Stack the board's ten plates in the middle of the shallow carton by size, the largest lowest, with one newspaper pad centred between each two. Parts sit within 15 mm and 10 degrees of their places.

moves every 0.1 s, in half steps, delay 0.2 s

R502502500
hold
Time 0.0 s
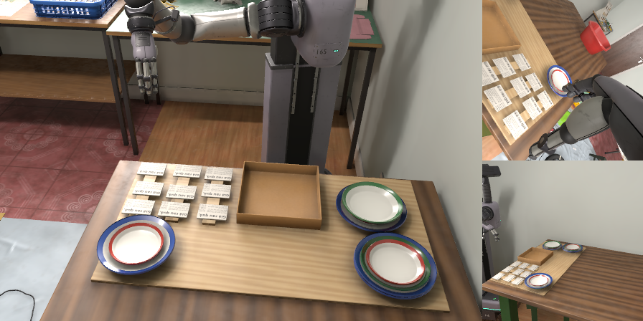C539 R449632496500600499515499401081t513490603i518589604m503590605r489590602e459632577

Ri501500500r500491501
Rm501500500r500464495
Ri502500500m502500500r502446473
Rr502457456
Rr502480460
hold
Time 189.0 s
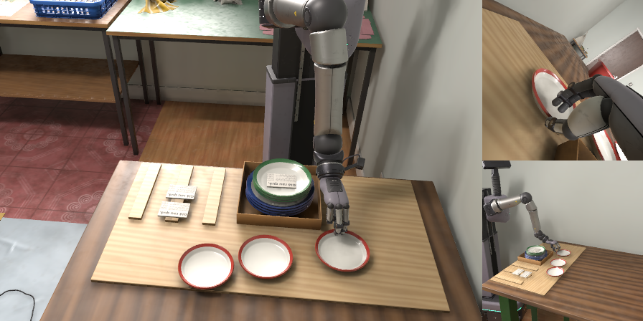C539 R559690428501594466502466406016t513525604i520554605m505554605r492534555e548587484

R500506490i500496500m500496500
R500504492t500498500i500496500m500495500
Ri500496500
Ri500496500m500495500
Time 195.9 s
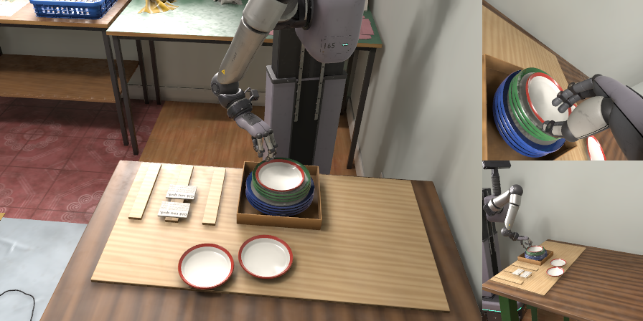C539 R518669471519595476559469425025t513518605i520555605m505555605r492534555e524569489

R386508457514544510500i500506500
R372520462516546509500
R370534472516546507500
R370544478518546507500
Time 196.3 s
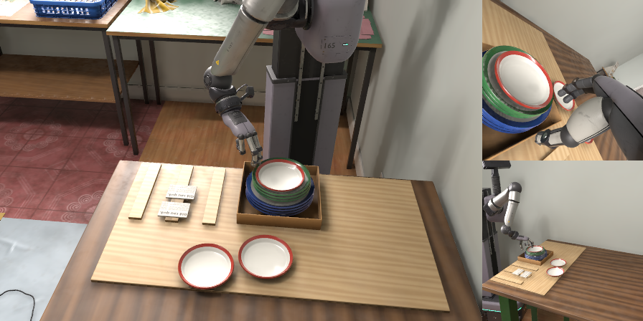C539 R505667465510597480543478413059t513503605i520575605m505575605r492534555e524566491

R373552488517546505500
R375558496517546505500
R389558503517546503500
R408552510517544503500
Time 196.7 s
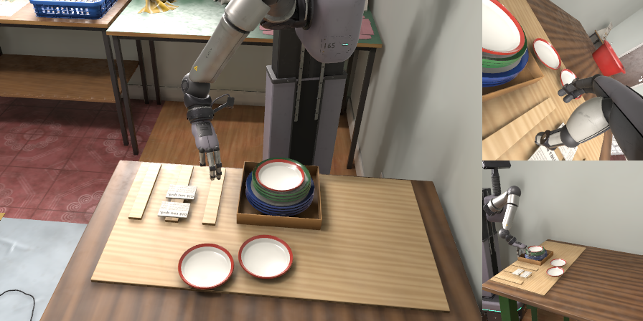C539 R483674461503599489519488403060t513503605i520576605m505575605r492534555e516572488

R439538510515536501500
R469522506509524502500
hold
hold
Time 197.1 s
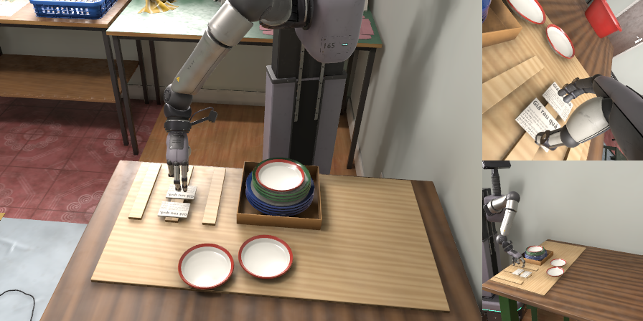C539 R467682462501600498494498400060t513503605i520576605m505575605r492534555e508580486

hold
R503524504
R502542508
R502550508
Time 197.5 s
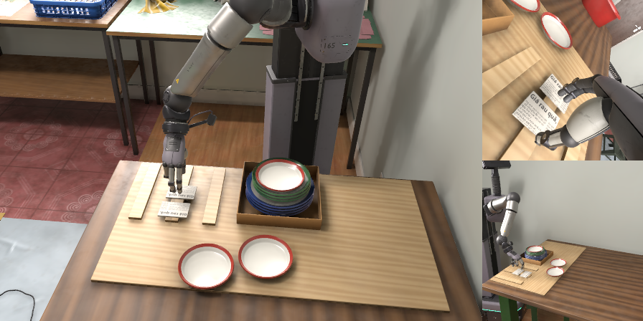C539 R465683463500600500489500401060t513503605i520576605m505575605r492534555e508580486

R501542506
R504528509e498526492
R505514515
R503506514
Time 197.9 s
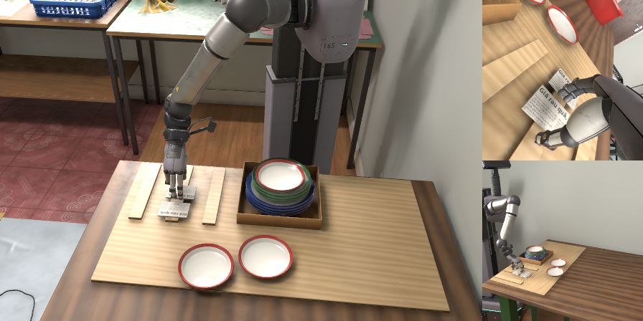C539 R465690464500600500489500401060t513503605i520576605m505575605r492534555e506585485

R502502510
R500490502
R506476497
R529464490
